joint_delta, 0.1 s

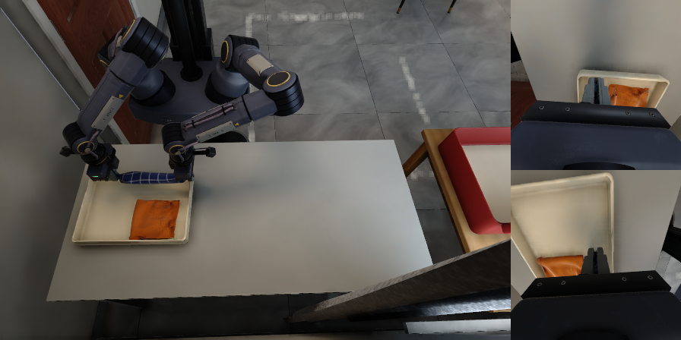R joints -49 67 -80 113 -120 -56 38, 417 -235 112, -1 0 -100, -100 4 1, 5. L joints 12 64 55 102 -72 73 -15, 427 21 112, 0 0 -100, 100 -4 0, 5. Torso joints 518. Base. Camera 891 211 986, -48 3 -88, 4 100 1

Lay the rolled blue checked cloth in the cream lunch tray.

R593490500445484489450496 L423554488413502518512498 B500500500
